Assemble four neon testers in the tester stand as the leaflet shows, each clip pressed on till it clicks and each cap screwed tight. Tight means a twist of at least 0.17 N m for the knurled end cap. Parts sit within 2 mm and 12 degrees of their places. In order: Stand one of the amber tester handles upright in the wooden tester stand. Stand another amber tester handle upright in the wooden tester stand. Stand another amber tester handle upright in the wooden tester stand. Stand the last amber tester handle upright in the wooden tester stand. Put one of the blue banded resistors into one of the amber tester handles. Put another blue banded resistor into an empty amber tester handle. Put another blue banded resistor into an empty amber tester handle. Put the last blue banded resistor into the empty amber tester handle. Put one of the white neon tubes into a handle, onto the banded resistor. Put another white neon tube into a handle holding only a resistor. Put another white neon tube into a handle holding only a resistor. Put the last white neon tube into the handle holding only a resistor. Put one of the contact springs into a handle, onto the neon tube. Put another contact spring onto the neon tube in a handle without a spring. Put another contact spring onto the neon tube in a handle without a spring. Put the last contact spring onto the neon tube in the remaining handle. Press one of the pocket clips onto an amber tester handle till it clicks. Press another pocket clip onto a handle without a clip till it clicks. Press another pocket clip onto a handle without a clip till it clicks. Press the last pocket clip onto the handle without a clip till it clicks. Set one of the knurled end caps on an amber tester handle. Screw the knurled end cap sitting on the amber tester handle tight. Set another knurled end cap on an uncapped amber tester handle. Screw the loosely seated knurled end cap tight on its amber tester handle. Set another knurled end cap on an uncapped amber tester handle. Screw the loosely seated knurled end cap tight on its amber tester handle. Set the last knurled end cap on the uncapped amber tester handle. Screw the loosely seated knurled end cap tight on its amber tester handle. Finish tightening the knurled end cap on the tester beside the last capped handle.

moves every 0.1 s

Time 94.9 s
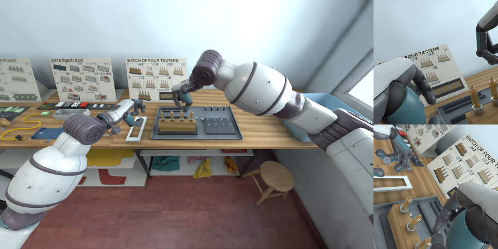C545 R493595370500600500435500576000t524548634i528567636m509554584e615570309 L446603365540580545493551414010t524464633i526420635m509446592e368625231 E500545

R500506500
R500506500500500501500
R500506500
R500505500
R500504500
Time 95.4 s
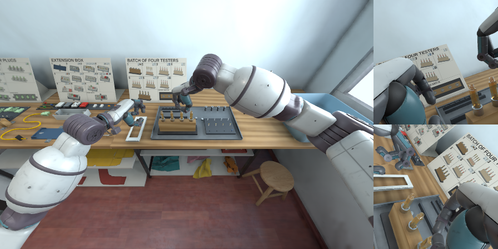C545 R493598370499600500435499576000t524548634i528567636m509554584e615572308 L446603365540580545493551414010t524464633i526420635m509446592e368625231 E500545

hold
hold
hold
R500499500t501502499i500498499
R500498500t500500501i500499500
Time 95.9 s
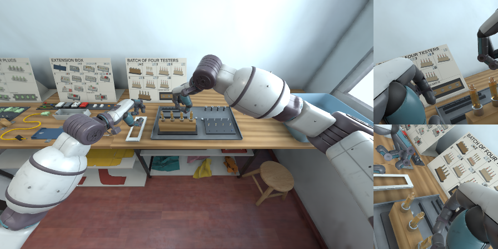C545 R493598370499600500435499576000t524548634i528567636m509554584e615572308 L446603365540580545493551414010t524464633i526420635m509446592e368625231 E500545

R500497500t500499500i500501500
R500497500
R504493500t500497499i499505499m500500503
R510489499t500493499i499507499m500500506
R521489499i499507500m500500507
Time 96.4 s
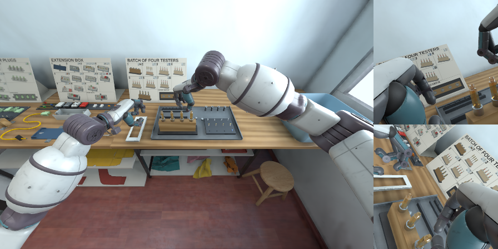C545 R496595370499600500435499576000t524543633i527573635m509554588e616571307 L446603365540580545493551414010t524464633i526420635m509446592e368625231 E500545

R532492498m500500505
R543495498e532492479
R550495498m500500502e537491474
R553498498e538492470
R553502497
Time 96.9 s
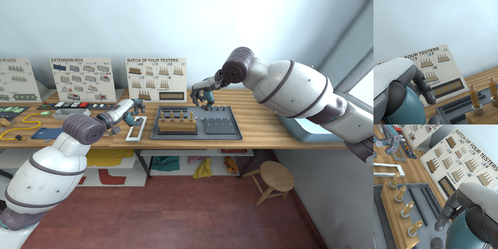C545 R516592369499600501435499576004t524541633i527576636m509554593e632567296 L446603365540580545493551414010t524464633i526420635m509446592e368625231 E500545

R551512497
R550521498
R547527499
R546529499e525500467
R545530499e523498468
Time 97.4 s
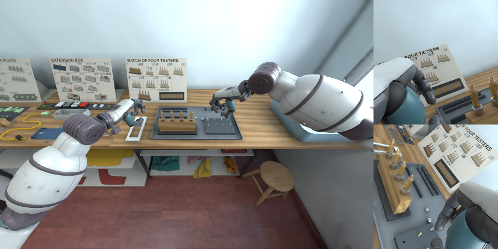C545 R541602368498600500435499576004t524540633i527576636m509554593e648568279 L446603365540580545493551414010t524464633i526420635m509446592e368625231 E500545

R545530499500500499500
R544530498
R542530498
R534529499
R522528500
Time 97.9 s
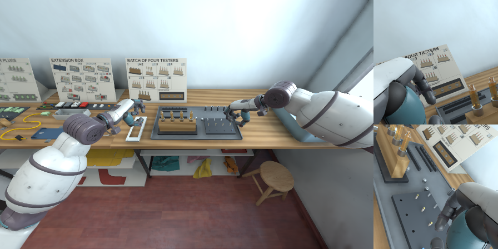C545 R562618368499600500435499576004t524540633i527576636m509554593e657568264 L446603365540580545493551414010t524464633i526420635m509446592e368625232 E500545

R510522500
R503515500
R500507500
hold
hold
hold
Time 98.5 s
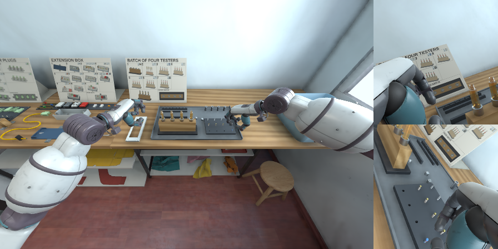C545 R564624367499600500435499576004t524540633i527576636m509554593e657569262 L446603365540580545493551414010t524464633i526420635m509446592e368625232 E500545

R498504499
R497509498
R497512497
R498511498
R499509499
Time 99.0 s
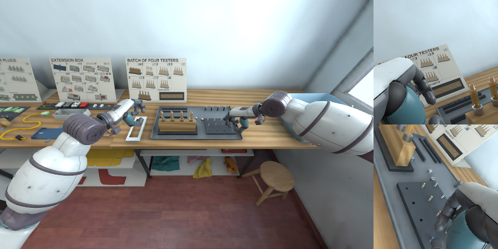C545 R563628366499600500435499576004t524540633i527576636m509554593e657571262 L446603365540580545493551414010t524464633i526420635m509446592e368625231 E500545

R500507500e500499501
R500504500
hold
hold
hold
Rt500504500i500496500
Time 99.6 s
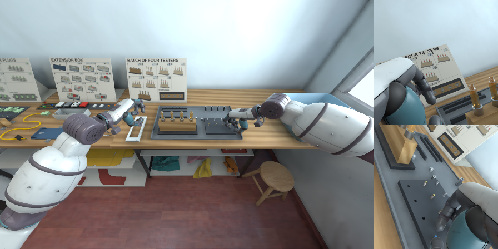C545 R563630366499600500435499576004t524540633i527576636m509554593e657571262 L446603365540580545493551414010t524464633i526420635m509446592e368625232 E500545

Rt500505500i500495500
Rt500505500i500494499
Rt500503500i501494499
Rt500503500i501495500
Rt500503500i500496500
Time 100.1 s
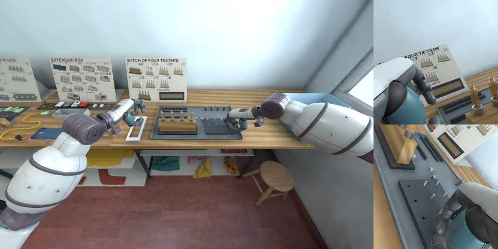C545 R563630366499600500435499576000t524547633i528567635m509554593e657571262 L446603365540580545493551414010t524464633i526420635m509446592e368625232 E500545

Rt500504500i500498500
Rt500499500i500499500
R500498500t501501498i501497498m500500498
R500497500m500499496
R500491500t500503499i500497499
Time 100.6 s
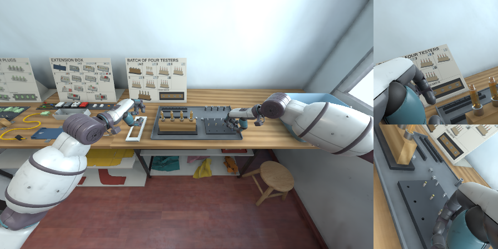C545 R563629366499600500435499576000t524547633i528566635m509553590e657570262 L446603365540580545493551414010t524464633i526420635m509446592e368625232 E500545

R500484500i500497499m500500496
R497473501m500500496
R491464501m500500496
R480459501m500501497
R467462501499500500500e487496525
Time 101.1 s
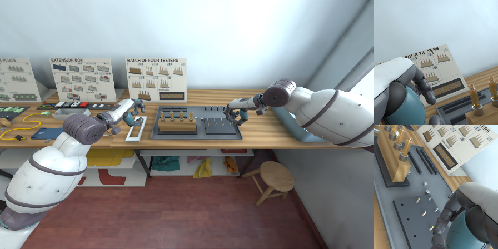C545 R558613367499600500435499576000t524547633i528566636m509554584e656567265 L446603365540580545493551414010t524464633i526420635m509446592e368625232 E500545

R457465502e482497532
R452467503e478498536
R452467502e476498537
R452467502e474498537
R452470503e472496537
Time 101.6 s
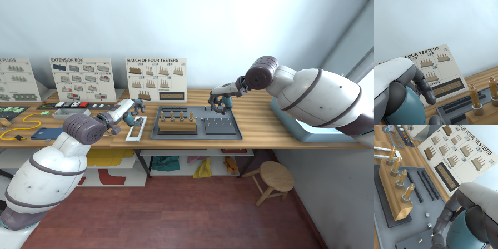C545 R534597368499600500435500576000t524547633i528566636m509554584e646566282 L446603365540580545493551414010t524464633i526420635m509446592e368625232 E500545

R449474503
R448483504
R449493504
R456501504
R465505503
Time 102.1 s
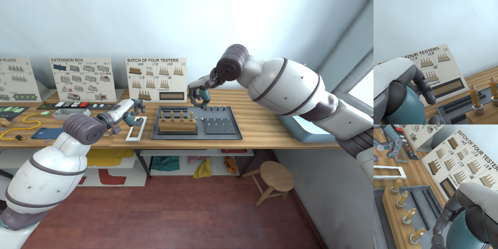C545 R512591369500600499435500576000t524547633i528566636m509554584e629567299 L446603365540580545493551414010t524464633i526420635m509446592e368625231 E500545

R477507503
R489511501e494503504
R497510500
hold
hold
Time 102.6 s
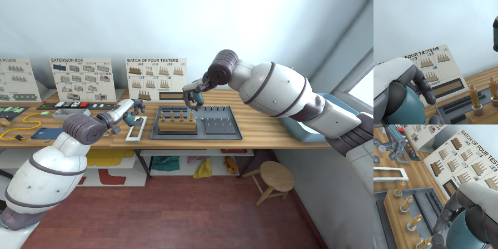C545 R506595370499600500435500576000t524547633i528566636m509554584e624569302 L446603365540580545493551414010t524464633i526420635m509446592e368625232 E500545

R500500500
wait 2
R500503500
R500505500
R499506501
R499506501
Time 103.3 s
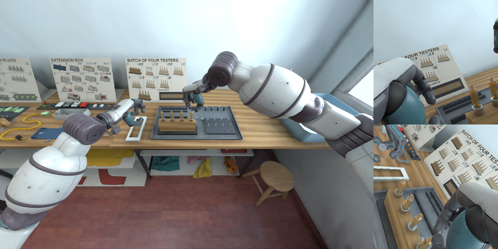C545 R506596370499600500435500576000t524547633i528566636m509554584e624569302 L446603365540580545493551414010t524464633i526420635m509446592e368625232 E500545

R499507500
R500505500
hold
hold
hold
Rt500502499i500498499m500500499
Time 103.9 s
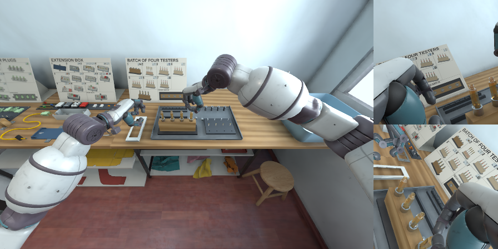C545 R505598370499600500435500576000t524547633i528566636m509554584e624570302 L446603365540580545493551414010t524464633i526420635m509446592e368625232 E500545

R500498500t499500500i500499500m500500501
Rt500499500i500501500m500500501
R501496500m500500501
R504493501t500497500i499506500m500500502
R509488502t500494500i499508500m500500503
